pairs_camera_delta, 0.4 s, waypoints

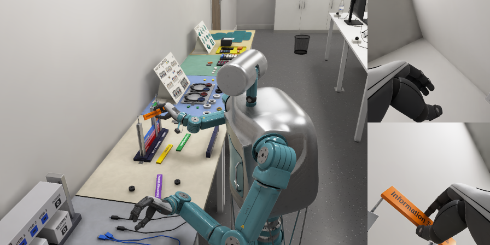R -145 -52 1736, -82 17 55, -29 -95 -13, 12, tips 15 27 124, 15 64 125, 7 44 63. L -157 327 1081, -58 55 -59, 17 80 57, 32, tips 14 -23 125, 21 -70 125, 4 -70 125. Base. Camera 1005, -6 -88 -47

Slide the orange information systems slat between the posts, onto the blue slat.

R: position x=-9 y=-15 z=+25 rotation rx=+10.8 ry=-12.9 rz=+4.8 grip=-12 thumb thumb_x=+2 thumb_y=+19 thumb_z=-6 index index_x=+3 index_y=-18 index_z=-7 middle middle_x=+0 middle_y=+0 middle_z=+0 | L: position x=+0 y=+0 z=+0 grip=+1 thumb thumb_x=+0 thumb_y=+0 thumb_z=+0 index index_x=+0 index_y=+0 index_z=+0 middle middle_x=+0 middle_y=+0 middle_z=+0 | base forward=+0 left=+0 turn_left=+0.0
